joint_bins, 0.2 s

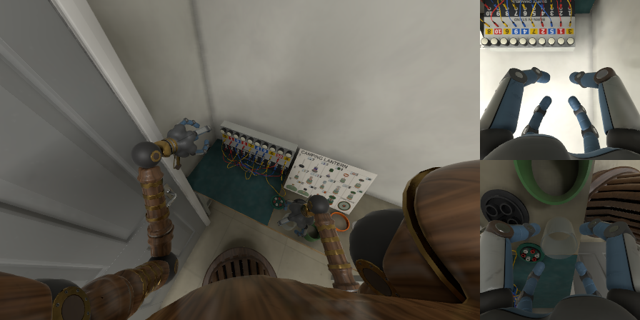R joints -17 -36 28 128 23 -91 -103, 298 -342 89, 8 12 -99, -15 98 10, 108, tips 0 -65 179, 64 0 179, 0 63 178, -64 0 178. L joints 24 7 -30 137 29 -85 -60, 648 66 489, 71 -52 -48, 15 77 -62, 60, tips 0 40 179, 40 0 179, 0 -40 178, -40 0 179. Torso joints 580. Base. Head -10 54. Camera 104 -14 1014, 57 -11 -81, -18 -98 0

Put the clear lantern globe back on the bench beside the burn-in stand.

128 128 126 119 127 137 127 129 128 130 128 126 128 128 128 125 128 131 128 128 128 128 128 128 128 128 128 78 128 128 128 128 128 128 128 128 128 128 128 128 128 128 128 128 128 128
